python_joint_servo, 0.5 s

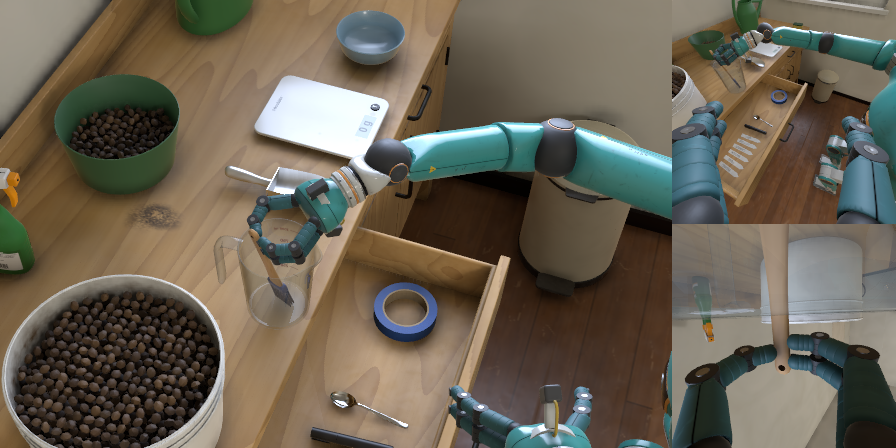R joints 108 44 -51 68 -93 29 78, 790 34 327, 62 74 -26, -77 64 -1, 10, tips 0 -16 130, 12 11 130, -12 11 130. L joints 34 88 61 119 -46 84 -98, 361 258 479, 38 -78 -50, -91 -42 -3, 126, tips 0 75 145, 12 -74 147, -12 -74 147. Torso joints 282. Camera 367 946 1540, 20 -62 -76, -94 -34 2
right.servo_j([1.879, 0.765, -0.898, 1.182, -1.628, 0.499, 1.355])
right.gripper.move(0.010)
right.move_thumb(0.000, -0.016, 0.130)
right.move_index(0.012, 0.011, 0.130)
right.move_middle(-0.012, 0.011, 0.130)
left.servo_j([0.600, 1.528, 1.063, 2.084, -0.805, 1.461, -1.711])
left.gripper.move(0.126)
left.move_thumb(0.000, 0.075, 0.145)
left.move_index(0.012, -0.074, 0.147)
left.move_middle(-0.012, -0.074, 0.147)
torso.move(0.282)

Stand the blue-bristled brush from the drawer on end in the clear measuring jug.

right.servo_j([1.892, 0.774, -0.902, 1.184, -1.627, 0.525, 1.367])
right.gripper.move(0.014)
right.move_thumb(0.000, -0.019, 0.130)
right.move_index(0.012, 0.014, 0.130)
right.move_middle(-0.012, 0.014, 0.130)
